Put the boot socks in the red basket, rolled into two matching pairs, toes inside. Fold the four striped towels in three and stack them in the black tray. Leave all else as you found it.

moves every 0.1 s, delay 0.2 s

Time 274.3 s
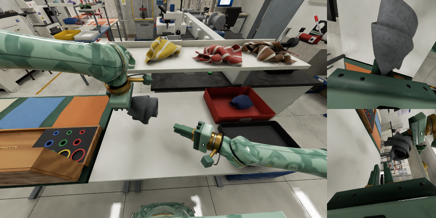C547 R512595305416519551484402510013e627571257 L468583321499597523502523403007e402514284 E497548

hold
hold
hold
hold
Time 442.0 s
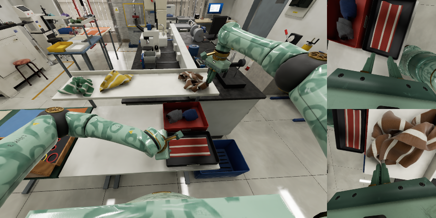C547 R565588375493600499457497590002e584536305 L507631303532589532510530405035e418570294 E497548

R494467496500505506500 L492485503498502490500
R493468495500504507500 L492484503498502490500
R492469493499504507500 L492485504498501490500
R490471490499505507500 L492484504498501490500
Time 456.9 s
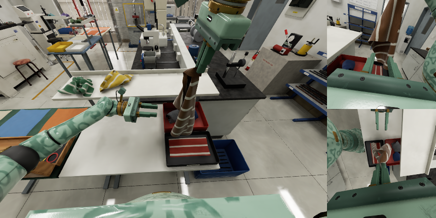C547 R527541319493599513480486597002e597499286 L495593326600506496496500400035e395585270 E497548

hold
L501500500500500500500
L500500499
hold
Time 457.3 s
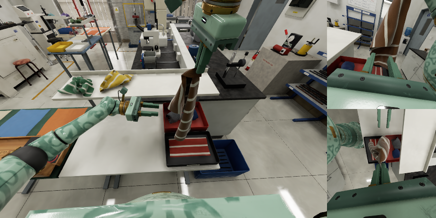C547 R526541318499599514479487597002e594496286 L496593327600505494494500400035e399588271 E497548

hold
hold
hold
hold
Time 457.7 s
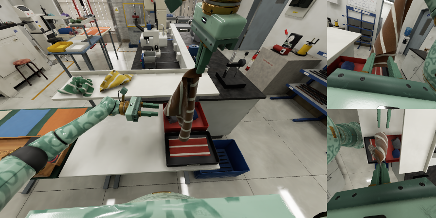C547 R526541318499599514479487597002e594496286 L496593327600505494494500400035e399588271 E497548

hold
hold
hold
hold
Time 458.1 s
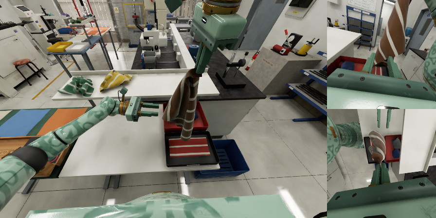C547 R526541318499599514479487597002e594496286 L496593327600505494494500400035e399588271 E497548

hold
hold
hold
hold
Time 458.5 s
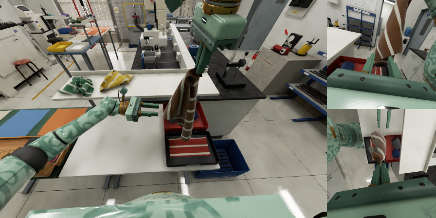C547 R526541318499599514479487597002e594496286 L496593327600505494494500400035e399588271 E497548

hold
hold
hold
hold
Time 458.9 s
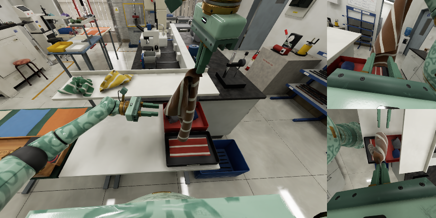C547 R526541318499599514479487597002e594496286 L496593327600505494494500400035e399588271 E497548

hold
hold
hold
hold
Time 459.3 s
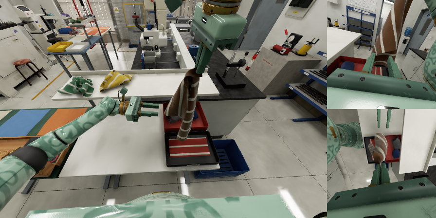C547 R526541318499599514479487597002e594496286 L496593327600505494494500400035e399588271 E497548

hold
hold
hold
hold
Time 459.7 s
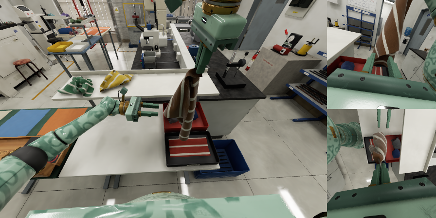C547 R526541318499599514479487597002e594496286 L496593327600505494494500400035e399588271 E497548

hold
hold
hold
hold
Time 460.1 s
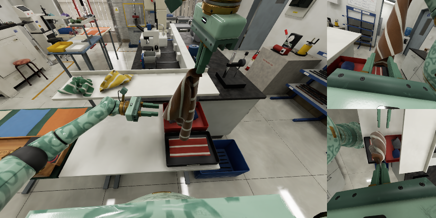C547 R526541318499599514479487597002e594496286 L496593327600505494494500400035e399588271 E497548

hold
hold
hold
hold
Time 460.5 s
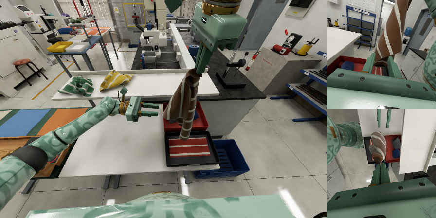C547 R526541318499599514479487597002e594496286 L496593327600505494494500400035e399588271 E497548

hold
hold
hold
hold
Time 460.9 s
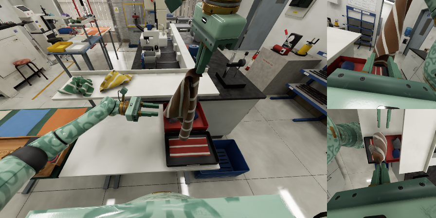C547 R526541318499599514479487597002e594496286 L496593327600505494494500400035e399588271 E497548

hold
hold
hold
hold
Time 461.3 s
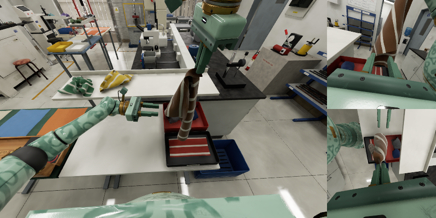C547 R526541318499599514479487597002e594496286 L496593327600505494494500400035e399588271 E497548

hold
hold
hold
hold
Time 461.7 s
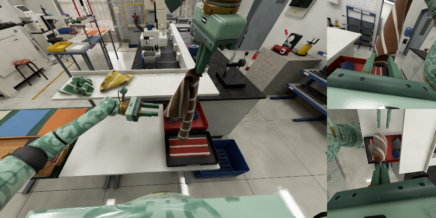C547 R526541318499599514479487597002e594496286 L496593327600505494494500400035e399588271 E497548

hold
hold
hold
hold
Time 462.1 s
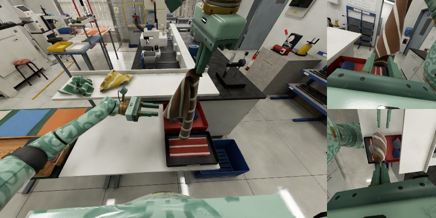C547 R526541318499599514479487597002e594496286 L496593327600505494494500400035e399588271 E497548

hold
hold
hold
hold
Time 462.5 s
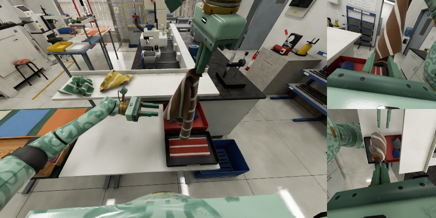C547 R526541318499599514479487597002e594496286 L496593327600505494494500400035e399588271 E497548

R500499500500502500500
R500499500500505500500 L501499499500499500500e502505497
R501500500500509501500 L501498498500498500500e501507494
R501500500500513502500 L501497497500497500500e500506493
R501499500500515502500 L501497497500496500500e499505492
R501499501500516502500 L501497497500496500500e499506492
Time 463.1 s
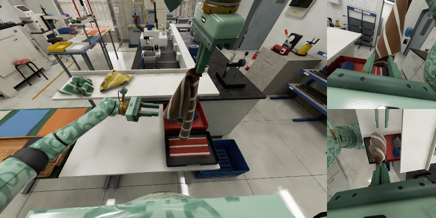C547 R526541318499599513486487598002e593495285 L496592327600505496496500400035e399590270 E497548

R501499501500516502500 L501498497500497500500e499506492
R501499501500516502500 L501497497500497500500e499505493
R501500501500516502500 L501497498500496500500
R501500500499516502500 L501497497500496500500
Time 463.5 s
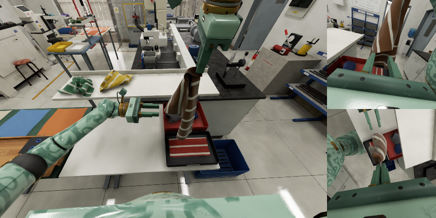C547 R527541319499599514512487598002e593492283 L496591326600505501501500400035e398593266 E497548

R500499500499517502500 L501497497500496500500
R500499501500517501500 L501497497500496500500
R500500501500516501500 L501497497500497499500
R501500501500516502500 L501497497500497499500
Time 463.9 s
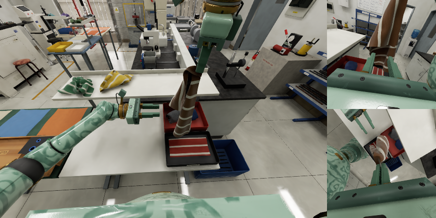C547 R527541320500599513532488594003e592491282 L497590325600505507507500400035e397593264 E497548

R501499501500516502500 L501497498500496500500
R501499501500516502500 L502497498501496500500
R501500500500516502500 L503497498501496500500
R501500500500516502500 L505497499500496500500
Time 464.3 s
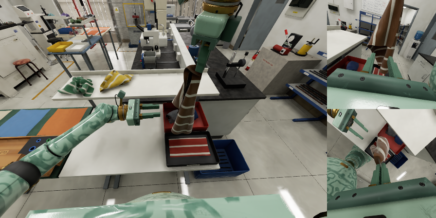C547 R527541320500599513554489584003e591488280 L497589324599504512512500401035e396593262 E497548

R501499501500516502500 L506497500500497500500
R501499501499516502500 L507497501500497500497
R501499501499516502500 L507497501500496500497
R501500501500516502500e500500500 L507497501500496500500
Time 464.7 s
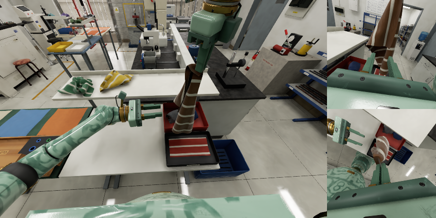C547 R528541321500599512574492566002e590486278 L499588324598504517517500402035e395593262 E497548

R501500500500516502500 L506497500500496500500
R501500500500517502500 L506498501500496500500
R501499501500517502500e499500500 L507498500500497500500
R500499501500516502500e501504503 L507497500500497500500
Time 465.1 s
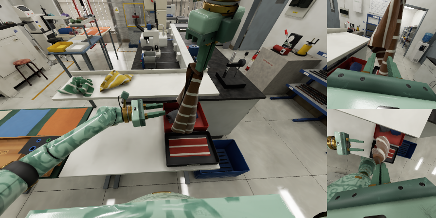C547 R528541321500599512587494550003e590486278 L502587324597504523523500403032e395593262 E497548

R501500501500516502500 L507497501500496501500
R501500501499516502500e500500501 L506497501500496500497
R501499500499515502500 L506497500500496500500
R501499500500514502500e501502502 L506497500500497500500e497489509
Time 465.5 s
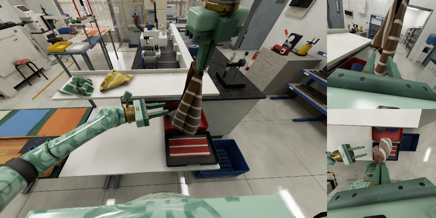C547 R529541322500599511597498524003e590485277 L505586325596505528528500404032e395590265 E497548

R500500500500511501500 L504497500500498500500
R500500501500507501500e501504503 L503498500
L501499500500499500500
R500499499500501500500
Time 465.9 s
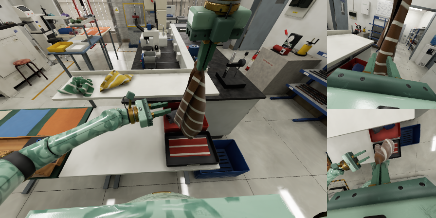C547 R529541322499599511600500508003e590486278 L507585325595504532532500405029e394587268 E497548

hold
L500500499
R500500500
hold
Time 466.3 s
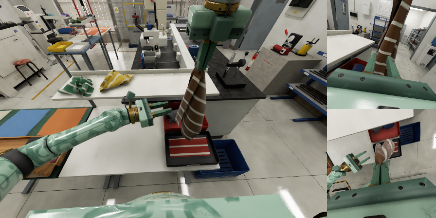C547 R529541322499599511600500504003e590486278 L507585325594504533533500406029e394586268 E497548

hold
hold
hold
hold
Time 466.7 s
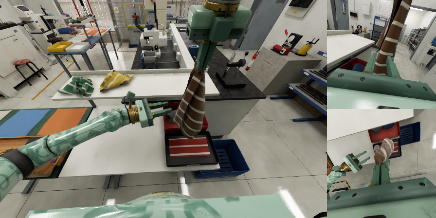C547 R529541322499599511600500505003e590486278 L507585325594504533533500406029e394586268 E497548

hold
hold
hold
hold
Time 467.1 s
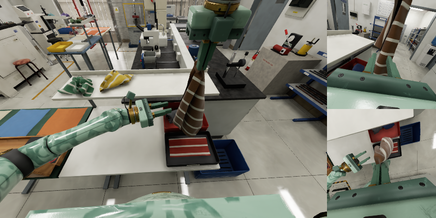C547 R529541322499599511600500505003e590486278 L507585325594504533533500406029e394586268 E497548

hold
hold
hold
hold
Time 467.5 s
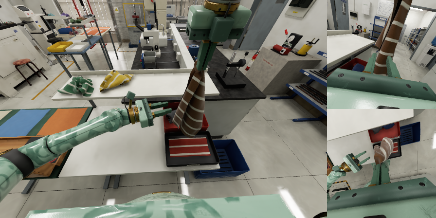C547 R529541322499599511600500505003e590486278 L507585325594504533533500406029e394586268 E497548

hold
hold
hold
hold
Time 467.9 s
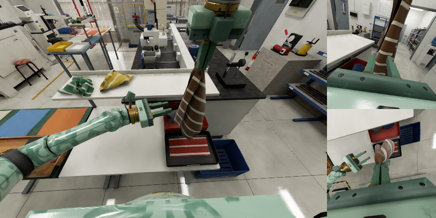C547 R529541322499599511600500505003e590486278 L507585325594504533533500406029e394586268 E497548

hold
hold
hold
hold
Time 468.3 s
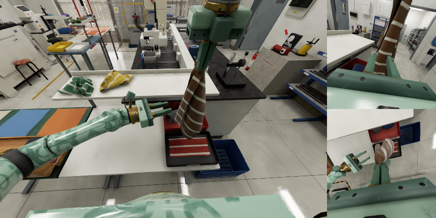C547 R529541322499599511600500505003e590486278 L507585325594504533533500405029e394586268 E497548

hold
hold
hold
hold
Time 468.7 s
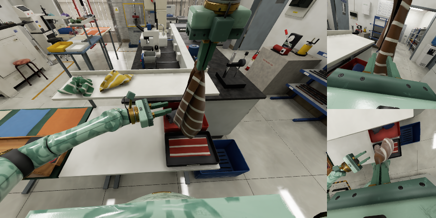C547 R529541322499599511600500505003e590486278 L507585325594504533533500406029e394586268 E497548

hold
hold
hold
hold
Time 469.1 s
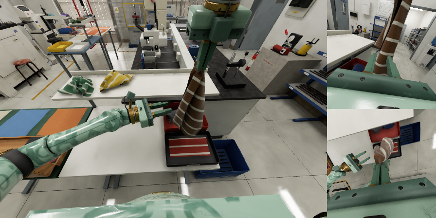C547 R529541322499599511600500505003e590486278 L507585325594504533533500406029e394586268 E497548

hold
hold
hold
hold
hold
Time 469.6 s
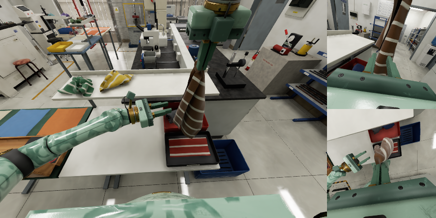C547 R529541322499599511600500505003e590486278 L507585325594504533533500406029e394586268 E497548

hold
hold
hold
hold
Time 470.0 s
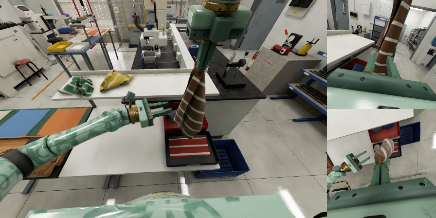C547 R529541322499599511600500505003e590486278 L507585325594504533533500406029e394586268 E497548

hold
hold
hold
hold
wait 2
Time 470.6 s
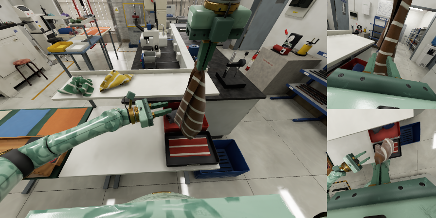C547 R529541322499599511600500505003e590486278 L507585325594504533533500406029e394586268 E497548

hold
hold
hold
hold
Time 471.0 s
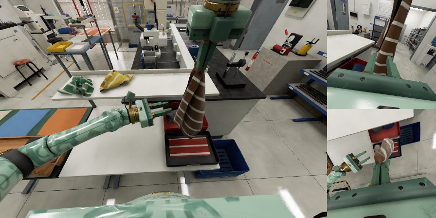C547 R529541322499599511600500505003e590486278 L507585325594504533533500406029e394586268 E497548

hold
hold
hold
hold
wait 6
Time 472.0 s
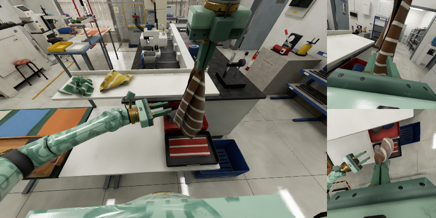C547 R529541322499599511600500505003e590486278 L507585325594504533533500406029e394586268 E497548

hold
hold
hold
hold
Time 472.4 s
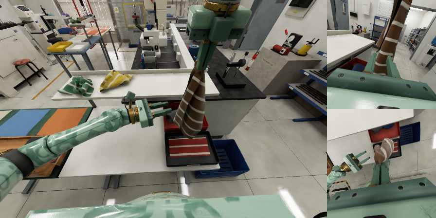C547 R529541322499599511600500505003e590486278 L507585325594504533533500406029e394586268 E497548

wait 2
R500499499500499500500
R500499499500498500500
R500500500500495499500
R500500500500492499500
